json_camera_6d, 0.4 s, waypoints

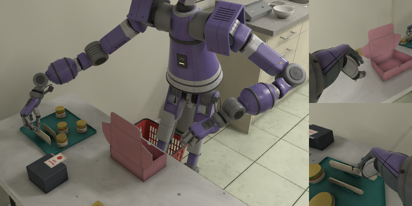R -551 115 1652, 23 92 31, -70 37 -60, 0, tips 15 39 124, 24 51 126, 6 52 124, -10 40 63. L 127 155 1393, -46 69 56, 72 -9 69, 25, tips 15 -27 124, 23 -67 125, 6 -67 125, -10 -40 66. Base. Camera 1054, 2 -84 -54
{"right": {"position": [-0.551, 0.115, 1.652], "rotation": [0.673, 0.081, -0.735, -0.704, 0.373, -0.604], "gripper": 0.000, "thumb": [0.015, 0.039, 0.124], "index": [0.024, 0.051, 0.126], "middle": [0.006, 0.052, 0.124], "ring": [-0.010, 0.040, 0.063]}, "left": {"position": [0.127, 0.155, 1.393], "rotation": [-0.527, -0.720, 0.452, 0.715, -0.087, 0.693], "gripper": 0.025, "thumb": [0.015, -0.027, 0.124], "index": [0.023, -0.067, 0.125], "middle": [0.006, -0.067, 0.125], "ring": [-0.010, -0.040, 0.066]}, "base": [0.000, 0.000, 0.000]}

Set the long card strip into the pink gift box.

{"right": {"position": [-0.512, 0.069, 1.623], "rotation": [0.677, 0.071, -0.732, -0.698, 0.378, -0.608], "gripper": 0.000, "thumb": [0.018, 0.058, 0.117], "index": [0.021, 0.041, 0.121], "middle": [0.005, 0.045, 0.120], "ring": [-0.010, 0.041, 0.058]}, "left": {"position": [0.127, 0.155, 1.393], "rotation": [-0.527, -0.720, 0.453, 0.715, -0.087, 0.693], "gripper": 0.025, "thumb": [0.015, -0.027, 0.124], "index": [0.023, -0.067, 0.125], "middle": [0.006, -0.067, 0.125], "ring": [-0.010, -0.039, 0.066]}, "base": [0.000, 0.000, 0.000]}
